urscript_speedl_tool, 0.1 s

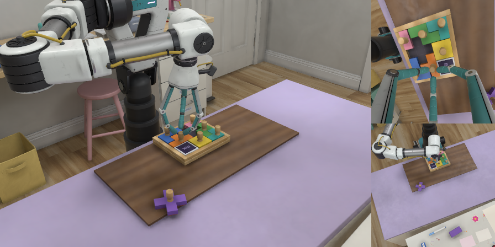R -35 513 844, -11 99 5, -10 4 -99, 19, tips 0 -17 199, 14 8 198, -13 8 199. Camera 590, -2 51 86, 100 4 0

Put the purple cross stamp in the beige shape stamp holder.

speedl(in_tool([0.003, 0.225, -0.001, -0.07, 0.20, -0.20]), a=5)
rq_move(215)
set_thumb([0.000, -0.026, 0.000])
set_index([0.022, 0.017, 0.006])
set_middle([-0.027, 0.014, 0.000])
